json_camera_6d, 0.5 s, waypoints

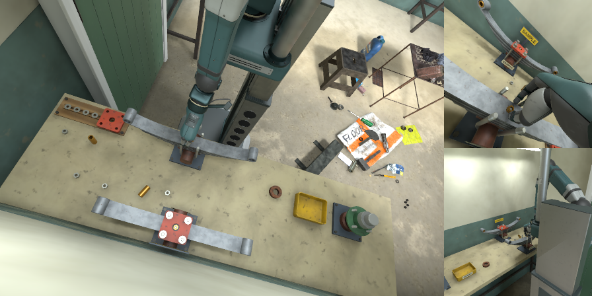R -114 -26 790, -20 36 91, -40 81 -42, 9, tips 11 29 124, 15 62 125, 6 43 74. Base. Camera 866, 21 -36 -91
{"arm": {"position": [-0.114, -0.026, 0.790], "rotation": [0.892, 0.452, 0.019, -0.404, 0.814, -0.418], "gripper": 0.009, "thumb": [0.011, 0.029, 0.124], "index": [0.015, 0.062, 0.125], "middle": [0.006, 0.043, 0.074]}, "base": [0.000, 0.000, 0.000]}

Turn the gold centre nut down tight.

{"arm": {"position": [-0.109, -0.041, 0.796], "rotation": [0.895, 0.444, 0.025, -0.394, 0.818, -0.420], "gripper": 0.006, "thumb": [0.015, 0.032, 0.124], "index": [0.015, 0.061, 0.125], "middle": [0.006, 0.044, 0.074]}, "base": [0.000, 0.000, 0.000]}
